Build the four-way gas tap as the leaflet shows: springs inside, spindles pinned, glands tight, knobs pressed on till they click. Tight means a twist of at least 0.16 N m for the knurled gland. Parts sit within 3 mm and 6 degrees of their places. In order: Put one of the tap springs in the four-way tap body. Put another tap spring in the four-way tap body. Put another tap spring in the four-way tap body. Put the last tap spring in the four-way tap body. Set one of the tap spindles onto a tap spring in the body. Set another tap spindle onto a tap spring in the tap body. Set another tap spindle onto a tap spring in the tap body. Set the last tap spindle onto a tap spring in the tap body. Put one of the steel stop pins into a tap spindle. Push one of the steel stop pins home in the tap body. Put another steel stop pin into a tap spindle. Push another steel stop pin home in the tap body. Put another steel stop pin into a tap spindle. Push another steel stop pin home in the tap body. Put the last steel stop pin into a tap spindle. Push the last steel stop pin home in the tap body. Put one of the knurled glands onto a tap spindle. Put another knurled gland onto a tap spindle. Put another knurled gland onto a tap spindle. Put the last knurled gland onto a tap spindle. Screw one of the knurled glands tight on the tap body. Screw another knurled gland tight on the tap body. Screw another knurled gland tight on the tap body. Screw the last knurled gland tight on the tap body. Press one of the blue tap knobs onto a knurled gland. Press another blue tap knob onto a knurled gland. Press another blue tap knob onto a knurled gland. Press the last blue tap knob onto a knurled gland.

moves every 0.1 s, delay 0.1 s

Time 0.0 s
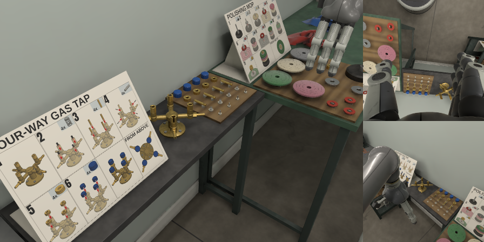C537 R609603466499600500444499417152t500408676i530590678m500590678r470590678e695574436

hold
R500498500
R500494500e500495500
R500490500e501488500
R501485500e501483500
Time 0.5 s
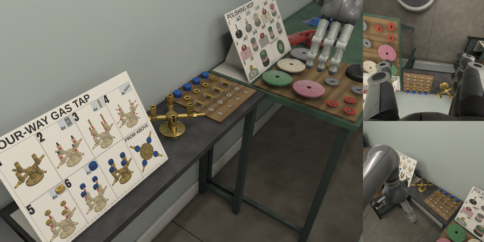C537 R609600466499600500444499417152t500408676i530590678m500590678r470590678e695572436

R500480500e500482500
R500476500e497481500
R500474500e496482501
R500478500e498481501
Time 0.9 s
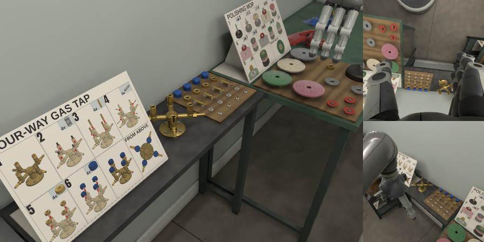C537 R610590465499600500444499417152t500408676i530590678m500590678r470590678e694564436

R500481501e500480500
R500481501e500480500
R500479500e499480500
R500479500e499480500
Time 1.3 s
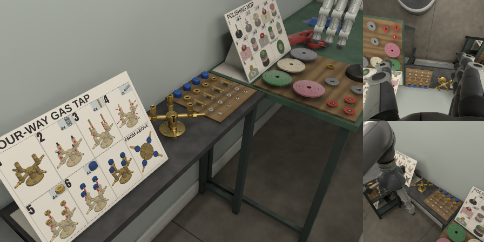C537 R610581466499600500444499417152t500408676i530590678m500590678r470590678e693555437

R500481500e501479500
R500481500e501480500
R500480500e500480500
R500480500e500480500
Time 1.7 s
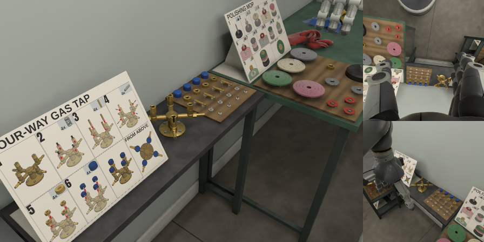C537 R609572466499600500444499417152t500408676i530590678m500590678r470590678e694546436

R500480500e500480500
R500479500e500480500
R500480500e500480500
R500481500e501480500
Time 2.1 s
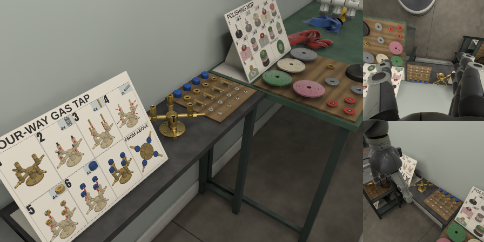C537 R609563466499600500444499417152t500408676i530590678m500590678r470590678e693537437

R500481500e501480500
R500479500e500480500
R500480500e500479500
R500481500e501479499
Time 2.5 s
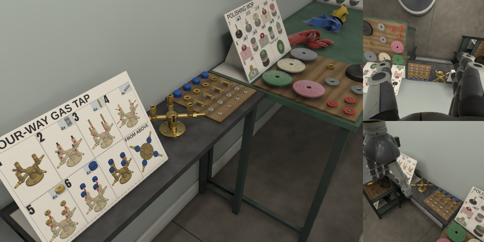C537 R609554466499600500444499417152t500408676i530590678m500590678r470590678e694528437

R501483501e502478499
R501486500e504479499
R500492500
R500497500e501496500
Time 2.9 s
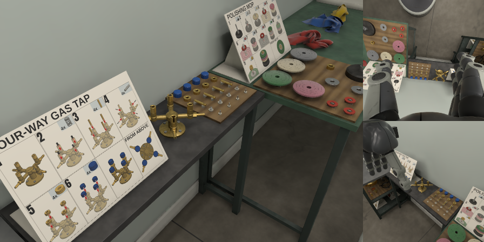C537 R610548466499600500444499417152t500408676i530590678m500590678r470590678e694520436

hold
hold
hold
hold
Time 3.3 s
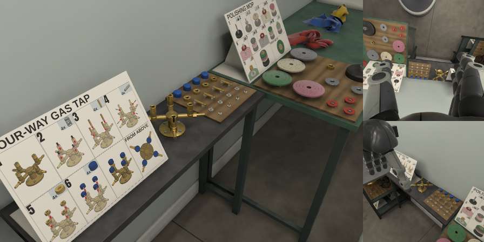C537 R609548466499600500444499417152t500408676i530590678m500590678r470590678e695519436

hold
R500499500i500507497r500507497
Ri500517491r500517491
Ri500523487r500523487
Ri500523486r500523486
Ri500516489r500516489
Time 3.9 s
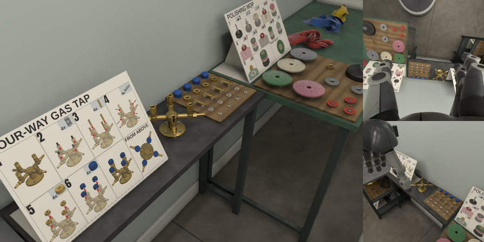C537 R609548466499600500444499417152t500408676i530608669m500590678r470608669e694520436

Ri500512491r500512491
Ri500508494r500508494
hold
hold
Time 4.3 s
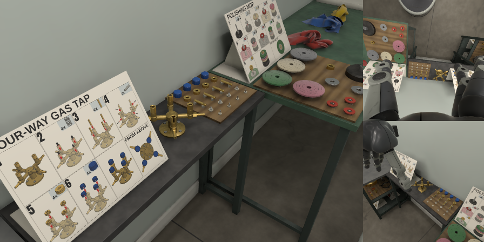C537 R609548466499600500444499417152t500407676i530624658m500590678r470624658e694520436

B500500505
B500500512
B500500521
R500500499 B500500528
